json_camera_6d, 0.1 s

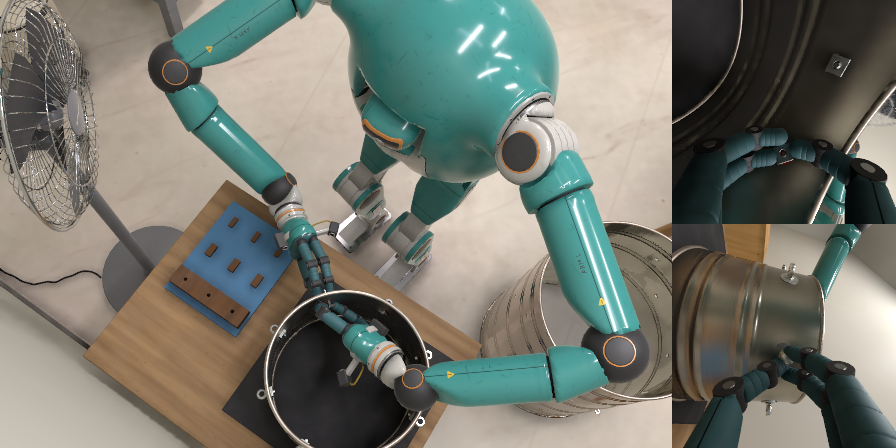R -27 121 1149, 37 81 -45, 21 -55 -81, 0, tips 0 -4 144, 12 8 147, -12 2 145. L -21 149 1146, -63 -46 62, -53 -33 -78, 6, tips 0 14 130, 12 -5 130, -12 -13 130. Base. Camera 1253, 4 -36 -93
{"right": {"position": [-0.027, 0.121, 1.149], "rotation": [0.907, -0.202, 0.370, 0.210, -0.545, -0.812], "gripper": 0.000, "thumb": [0.000, -0.004, 0.144], "index": [0.012, 0.008, 0.147], "middle": [-0.012, 0.002, 0.145]}, "left": {"position": [-0.021, 0.149, 1.146], "rotation": [-0.566, 0.824, 0.037, -0.530, -0.329, -0.782], "gripper": 0.006, "thumb": [0.000, 0.014, 0.130], "index": [0.012, -0.005, 0.130], "middle": [-0.012, -0.013, 0.130]}, "base": [0.000, 0.000, 0.000]}

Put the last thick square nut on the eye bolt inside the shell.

{"right": {"position": [-0.025, 0.121, 1.151], "rotation": [0.945, -0.300, 0.131, -0.041, -0.504, -0.863], "gripper": 0.000, "thumb": [0.000, 0.007, 0.139], "index": [0.012, -0.006, 0.141], "middle": [-0.012, -0.003, 0.143]}, "left": {"position": [-0.021, 0.147, 1.146], "rotation": [-0.567, 0.823, 0.039, -0.530, -0.328, -0.782], "gripper": 0.002, "thumb": [0.000, 0.011, 0.128], "index": [0.012, -0.006, 0.130], "middle": [-0.012, -0.010, 0.129]}, "base": [0.000, 0.000, 0.000]}
